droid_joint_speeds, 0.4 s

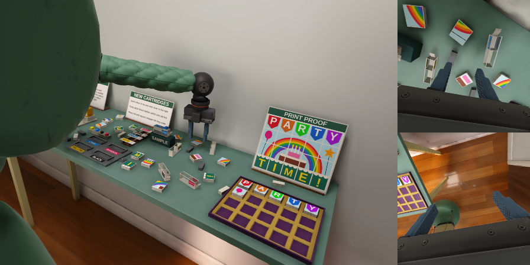R joints 119 68 -95 100 -76 109 -147, 697 -508 294, 0 0 -100, 0 -100 0, 110. L joints 108 43 -109 94 102 -82 61, 842 239 68, 0 -1 -100, 23 -97 1, 47. Torso joints 453. Base. Camera 56 -213 511, 79 45 -42, 52 -85 7

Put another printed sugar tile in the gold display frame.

[0.00, 0.00, 0.00, 0.00, 0.00, 0.00, 0.00, 0.00, -0.04, 0.13, -0.03, -0.27, -0.02, -0.03, -0.22, 0.57, 0.003, 0.000, 0.000, 0.000]
